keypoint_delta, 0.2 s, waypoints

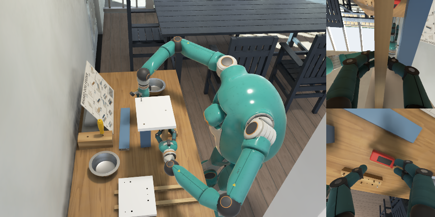R -75 1131 1238, 0 100 6, -50 -5 87, 62, tips 0 -40 146, 12 39 146, -12 39 146. L 48 1051 965, -12 -1 99, -99 0 -12, 11, tips 0 15 145, 12 -14 146, -12 -13 146. Base. Camera 1283, 2 68 73, 100 -4 0

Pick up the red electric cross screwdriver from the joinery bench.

R503512503522500515483500497t500500500i500500500m500500500 L500499500511499502490500499t500467481i500532481m500530482 B500500500
